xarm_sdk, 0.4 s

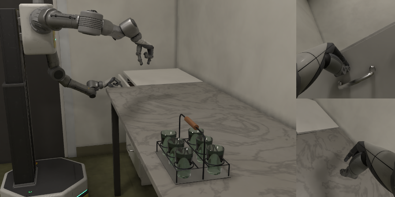R 618 -264 1023, 0 0 -100, 96 29 0, 17, tips 15 27 134, 16 74 136, 7 47 80, -11 43 71. L 602 418 720, 83 -16 -53, -54 -2 -84, 0, tips 17 -42 133, 19 -55 134, 7 -47 73, -11 -45 65. Base. Camera 144 -2074 1319, 25 93 -26, 96 -26 0
right.set_servo_cartesian([618.1, -263.6, 1022.6, -180.0, 0.0, 107.0])
right.set_gripper_position(141)
right.move_thumb(14.7, 27.2, 134.2)
right.move_index(16.5, 73.9, 135.5)
right.move_middle(7.1, 47.3, 79.6)
right.move_ring(-10.6, 43.1, 71.4)
left.set_servo_cartesian([602.3, 417.9, 719.7, -122.1, -6.1, -97.1])
left.set_gripper_position(0)
left.move_thumb(17.3, -42.3, 132.9)
left.move_index(19.4, -55.5, 134.1)
left.move_middle(7.0, -47.0, 73.1)
left.move_ring(-11.2, -44.6, 65.1)
base.move(0.0, 0.0, 0.0)

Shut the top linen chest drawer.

right.set_servo_cartesian([618.3, -263.7, 1022.4, -180.0, 0.0, 107.0])
right.set_gripper_position(143)
right.move_thumb(14.9, 27.1, 134.1)
right.move_index(16.8, 73.9, 135.8)
right.move_middle(7.1, 47.4, 79.8)
right.move_ring(-10.6, 43.3, 70.9)
left.set_servo_cartesian([613.2, 418.4, 719.4, -122.1, -6.2, -96.9])
left.set_gripper_position(1)
left.move_thumb(17.3, -44.5, 132.1)
left.move_index(19.1, -56.8, 134.6)
left.move_middle(7.0, -47.1, 73.6)
left.move_ring(-11.2, -44.6, 65.0)
